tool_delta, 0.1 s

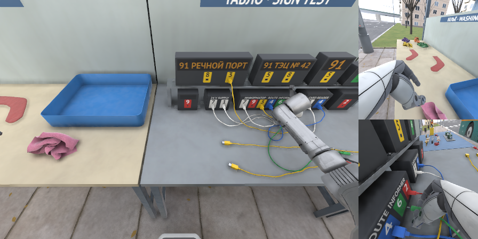R 591 578 627, -12 76 64, 98 20 -6, 1, tips 17 37 122, 19 60 123, 7 49 67, -11 47 60. L -639 389 312, 0 76 65, 100 0 0, 15, tips 15 -28 134, 16 -73 136, 7 -47 80, -11 -43 71. Base. Head 0 46. Camera 1435, 0 72 69, 100 0 0

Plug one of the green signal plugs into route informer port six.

R501500501500500500499t499509497i502491496m500500499r500500500 L500500500500500500500t500500500i500500500m500500500r500500499 B500500500
